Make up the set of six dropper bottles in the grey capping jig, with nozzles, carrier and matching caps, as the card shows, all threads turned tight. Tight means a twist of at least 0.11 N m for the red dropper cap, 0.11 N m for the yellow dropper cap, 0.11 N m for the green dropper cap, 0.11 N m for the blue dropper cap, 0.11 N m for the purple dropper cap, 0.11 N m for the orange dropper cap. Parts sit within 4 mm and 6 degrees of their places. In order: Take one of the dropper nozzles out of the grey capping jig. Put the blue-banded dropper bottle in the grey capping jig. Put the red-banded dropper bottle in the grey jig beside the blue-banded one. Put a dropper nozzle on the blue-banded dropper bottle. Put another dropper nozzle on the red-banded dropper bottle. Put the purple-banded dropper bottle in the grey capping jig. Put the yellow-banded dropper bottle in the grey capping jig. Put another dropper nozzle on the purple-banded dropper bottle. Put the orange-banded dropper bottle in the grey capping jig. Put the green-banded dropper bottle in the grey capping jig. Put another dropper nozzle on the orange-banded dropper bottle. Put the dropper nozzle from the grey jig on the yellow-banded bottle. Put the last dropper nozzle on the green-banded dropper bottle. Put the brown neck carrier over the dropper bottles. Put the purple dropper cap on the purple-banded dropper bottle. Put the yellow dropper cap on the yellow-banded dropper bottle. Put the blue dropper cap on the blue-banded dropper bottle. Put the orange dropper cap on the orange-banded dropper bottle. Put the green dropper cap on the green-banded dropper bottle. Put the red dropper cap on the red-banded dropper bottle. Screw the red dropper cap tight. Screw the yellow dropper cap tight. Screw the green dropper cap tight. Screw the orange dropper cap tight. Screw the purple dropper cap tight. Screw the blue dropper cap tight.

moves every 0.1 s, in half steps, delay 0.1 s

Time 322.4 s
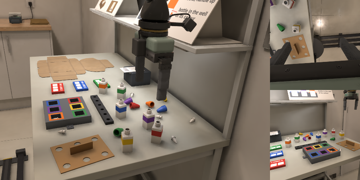C523 R513553383500600500539500408110e426477365

hold
B500505500
B500518500
B500534500
B500545500
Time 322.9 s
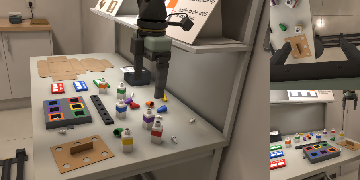C523 R511553387500600500539500408110e425477368

B500548500
B500543500
B500532499
B500516499
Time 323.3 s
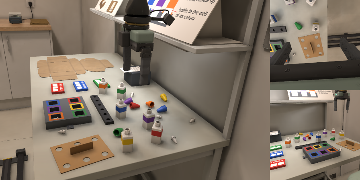C523 R503553406500600500539500408110e417477386

hold
hold
hold
hold
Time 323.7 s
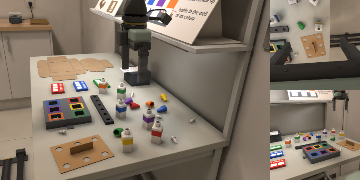C523 R502553408500600500539500408110e415477390

hold
R488508505
R472520514500500500460
R452534527500500500460
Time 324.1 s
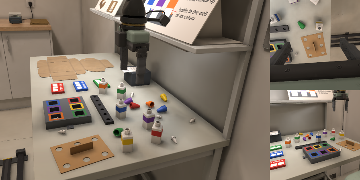C523 R500554408500600500539500408110e415477390

R433548536500500500460
R420558543500500500460
R411564545500500500460
R408566548500500500478
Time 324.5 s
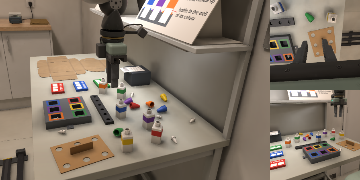C523 R485566417500600500539500408021e406473391

R407566549
R408566548
R408566548
R408566548
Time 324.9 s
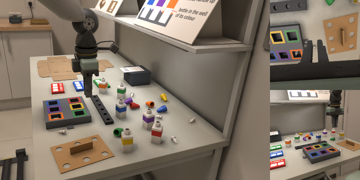C523 R464581428500600500539500408010e398471393

R411566548
R423560540
R438552532
R459540521
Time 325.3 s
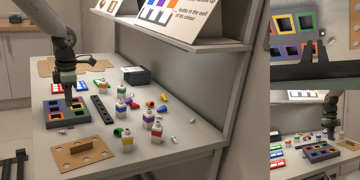C523 R446595437500600500539499408010e397471396

R480524510
R493510504
R499504501
hold
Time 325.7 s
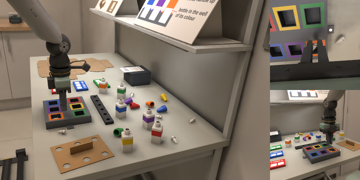C523 R441600440500600500539500408010e399472399

hold
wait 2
R490502495
R478504490
R472506487
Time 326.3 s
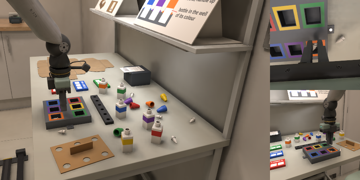C523 R441600440500600500539500408010e398472399

R472510487500500500490
R478510490
R483510494
R492506497
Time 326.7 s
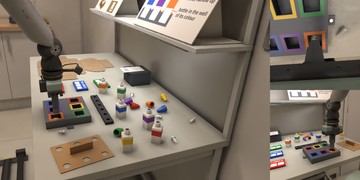C523 R435602437500600500539500408000e396471398

hold
hold
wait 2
R502510493
R502518490
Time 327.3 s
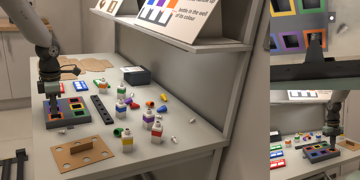C523 R434602436500600500539500408000e395471398

R502520493
R500518497
R499516499
R499512501
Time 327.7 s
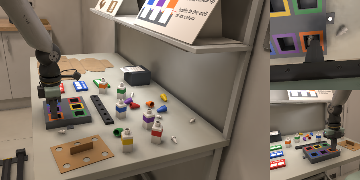C523 R434607435500600500539500408000e399472399

R500506503
R501504504
R501504507
R501504510
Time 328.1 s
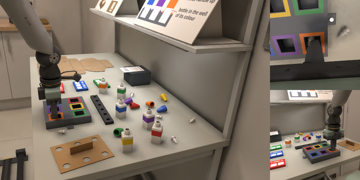C523 R434608436500600500539500408000e400473400

R502504511
R502504511
R501498507
R500490503
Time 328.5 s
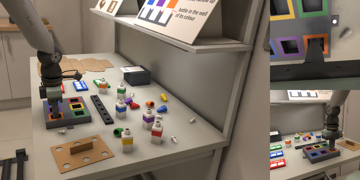C523 R435608437500600500539500408000e401473401

R496482496
R492480488
R488486487
R486494491
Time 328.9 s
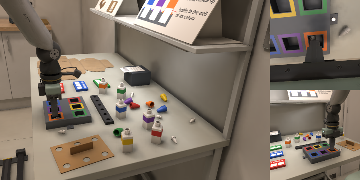C523 R434604437500600500539500408000e397472399

R490498495
hold
hold
hold
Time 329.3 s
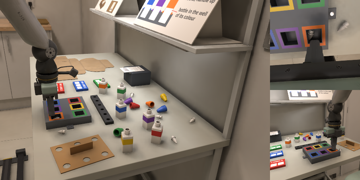C523 R432603435500600500539500408000e395471398

hold
R506500503
R514500506
R520502507
R521500508
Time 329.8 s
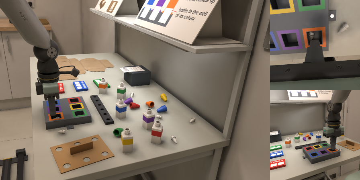C523 R433603436500600500539500408000e396471398

R519500509
R514500506
R508500503
hold
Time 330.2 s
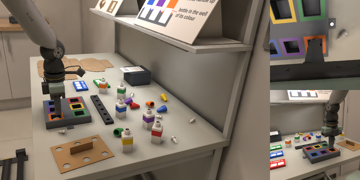C523 R437604438500600500539500408000e399472399

hold
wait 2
R489502499
R477506499
R477510499
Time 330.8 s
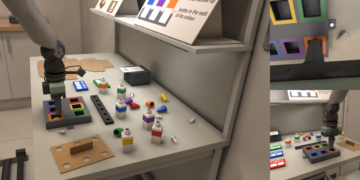C523 R437604438500600500539500408000e399472399

R486512499
R492514500
R497516500
R504512502
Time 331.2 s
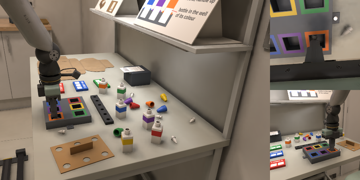C523 R433606438500600500539500408000e399472400

R508506500
R509504495
R506504489
R503504489
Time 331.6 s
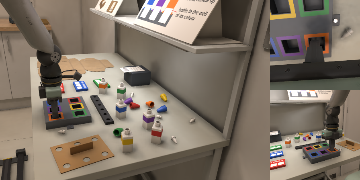C523 R434607437500600500539500408000e401473401

R503500492
R500492494
R497484500
R501482507
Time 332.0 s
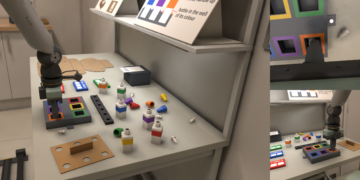C523 R435607436500600500539500408000e400473400

R508484512
R514490509
R515496508
R511500503
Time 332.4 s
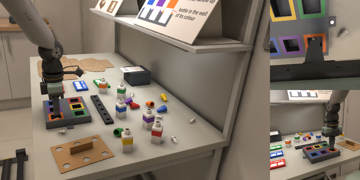C523 R436604437500600500539500408000e398472399

hold
R500500500
hold
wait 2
R489502499
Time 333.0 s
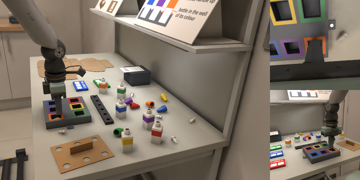C523 R438604438500600500539500408000e399472399

R477506499
R477510499
R485514498
R492516500
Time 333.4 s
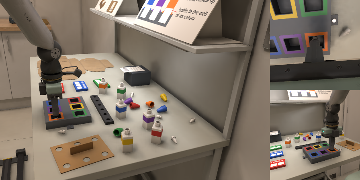C523 R434605438500600500539500408000e398472400

R497516500
R504510502
R508504500
R509504498
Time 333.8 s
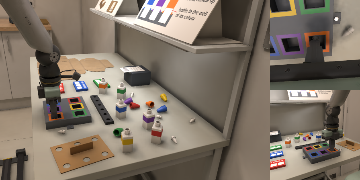C523 R433607438500600500539500408000e400473401

R506504492
R505504487
R505502487
R500494494
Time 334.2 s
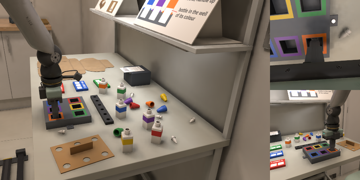C523 R435607436500600500539500408000e401473401

R499484501
R501480507
R507484510
R512492511
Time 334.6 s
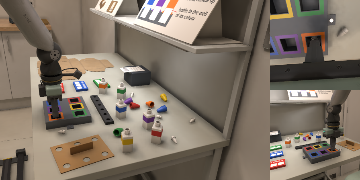C523 R435605436500600500539500408000e398472399

R515498508
R511500503
hold
hold
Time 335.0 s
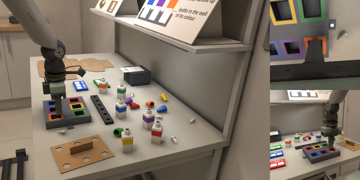C523 R438604438500600500539500408000e399472400

hold
hold
R489502497
R480506493
R482508492
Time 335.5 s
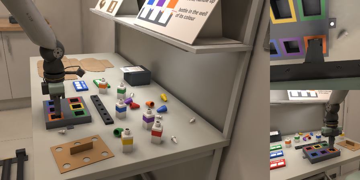C523 R437604438500600500539500408000e399472399

R486512494
R492516497
R497516500
R504512502
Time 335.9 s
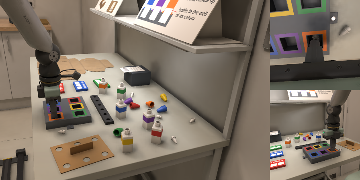C523 R433607436500600500539500408000e399472400

R507506502
R507500499
R506496495
R503488497
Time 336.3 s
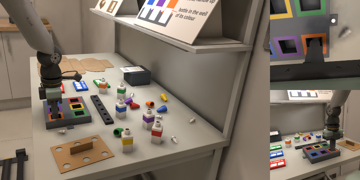C523 R434608436500600500539500408000e401473401

R500482500
R503482506
R508486509
R512492511
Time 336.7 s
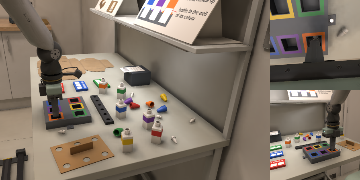C523 R435604437500600500539500408000e398472399

R514498506
R511500503
hold
hold
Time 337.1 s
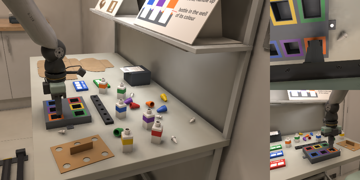C523 R438604438500600500539500408000e399472400

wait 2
R490502492
R482506484
R484510485
R489514491
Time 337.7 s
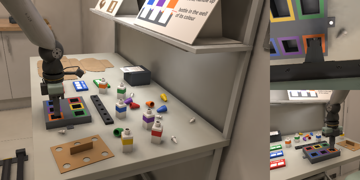C523 R436604436500600500539500408000e398472399

R493516495
R497516497
R504510502
R505504506
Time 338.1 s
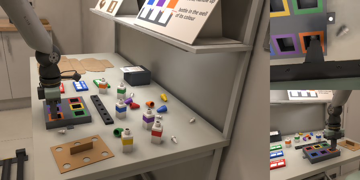C523 R434608435500600500539500408000e400473400

R502504509
R498502510
R497496506
R497488503
